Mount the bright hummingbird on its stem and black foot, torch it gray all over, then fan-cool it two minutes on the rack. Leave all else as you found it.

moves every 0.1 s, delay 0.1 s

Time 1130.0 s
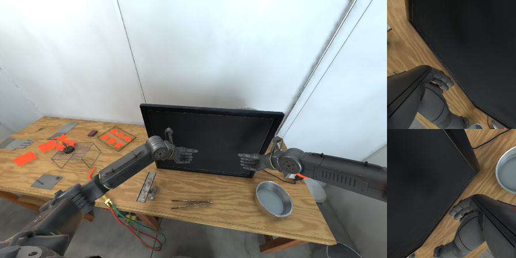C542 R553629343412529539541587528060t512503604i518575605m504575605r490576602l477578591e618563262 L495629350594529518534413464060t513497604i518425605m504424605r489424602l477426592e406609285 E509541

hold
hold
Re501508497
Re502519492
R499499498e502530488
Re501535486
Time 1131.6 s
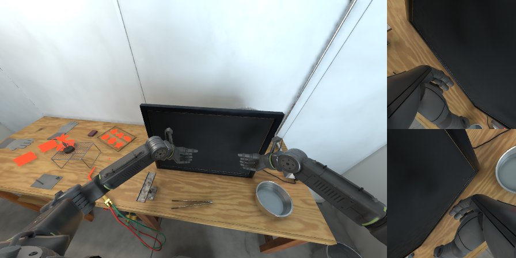C542 R553629343412529538541587528060t512503604i518575605m504575605r490576602l477578591e614593251 L495629350594529518534413464060t513497604i518425605m504424605r489424602l477426592e406610285 E509541

Re475539492
hold
hold
hold
hold
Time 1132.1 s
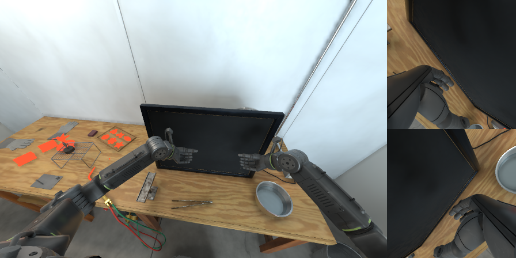C542 R553629343412529539541587528060t512503604i518575605m504575605r490576602l477578591e607606248 L495629350594529518534413464060t513497604i518425605m504424605r489424602l477426592e406610285 E509541

hold
hold
B500498500
B501493500
B502486500
B503479501
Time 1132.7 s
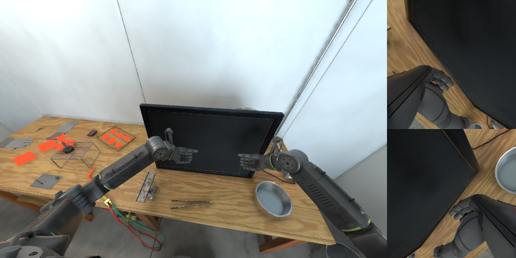C542 R553629343413529539541587528060t512503604i518575605m504575605r490576602l477578591e607606248 L496629350594529518533413464060t513497604i518425605m504424605r489424602l477426592e406610285 E509541

B504472501
B505466501
B505460500
B506454500
B507449501
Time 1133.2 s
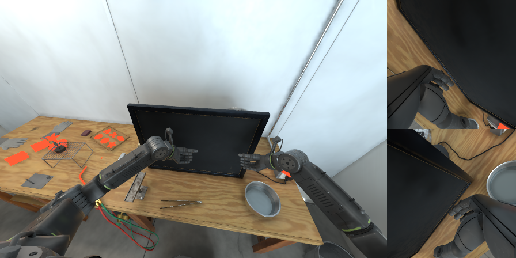C542 R553629343412529539541587528060t512503604i518575605m504575605r490576602l477578591e607606248 L495629350594529518533413464060t513497604i518425605m504424605r489424602l477426592e407610285 E509541

B508444501
B508440501
R502500499 B508437501
B509434501
B509432501
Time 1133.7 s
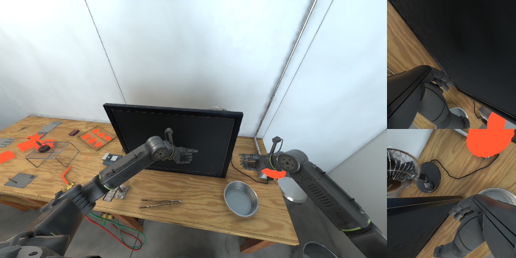C542 R553629343412529539541587528060t512503604i518575605m504575605r490576602l477578591e607606248 L495629350594529518534413464060t513497604i518425605m504424605r489424602l477426592e406610285 E509541

B509431501
B509431501
B509431501
B509432501
B509433501
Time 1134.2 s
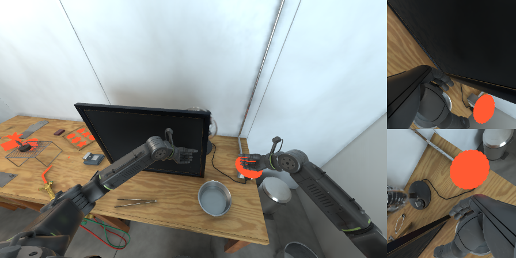C542 R553629343412529539541587528060t512503604i518575605m504575605r490576602l477578591e606606248 L495629350594529518534413464060t513497604i518425605m504424605r489424602l477426592e406610285 E509541

B509436501
B509439501
B508443501
B507447501
B506453501
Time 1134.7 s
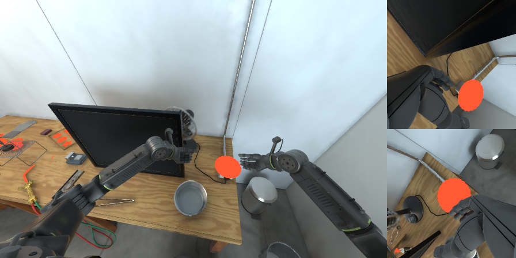C542 R553629343412528539541587528060t512503604i518575605m504575605r490576602l477578591e603606248 L495629350594529518534413464060t513497604i518425605m504424605r489424602l477426592e402610285 E509541

B506458501
B505464501
B504470501
B503477500
B502484500
